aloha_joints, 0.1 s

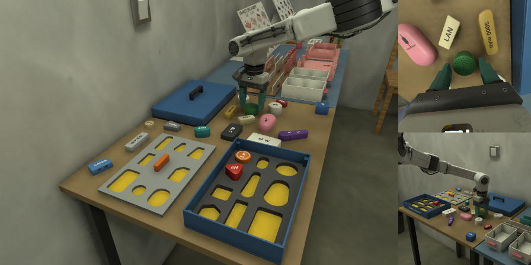R joints -41 72 106 59 -82 -68 75, 890 69 38, 0 0 -100, 99 -11 0, 65. Torso joints 533. Base. Camera 553 943 488, 47 -71 -52, -85 -53 -5
[-0.721, 1.263, 1.846, 1.025, -1.432, -1.178, 1.303, 0.69, 0.533, 0.000, 0.000, 0.000]

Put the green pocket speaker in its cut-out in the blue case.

[-0.718, 1.255, 1.846, 1.014, -1.429, -1.173, 1.308, 0.47, 0.533, 0.000, 0.000, 0.000]
